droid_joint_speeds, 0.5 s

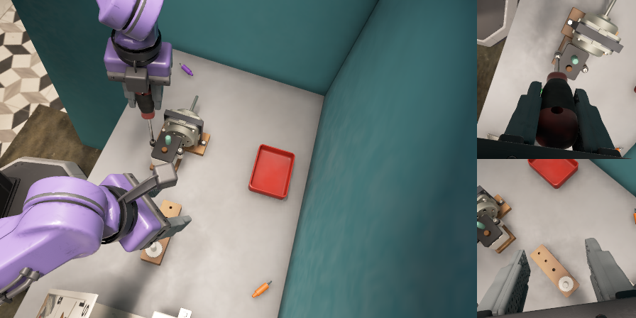R joints 102 61 88 101 79 73 -24, 590 -211 228, 42 40 -81, 69 -72 0, 60. L joints 125 5 63 73 -19 -98 -1, 521 -17 233, 0 0 -100, 100 6 0, 33. Torso joints 748. Camera 640 -404 788, 9 46 -88, 99 6 13

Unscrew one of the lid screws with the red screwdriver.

[0.00, 0.00, 0.00, 0.00, 0.00, 0.00, 0.00, 0.36, -0.09, 0.04, 0.10, 0.02, -0.10, -0.05, -0.36, 0.99, 0.000]
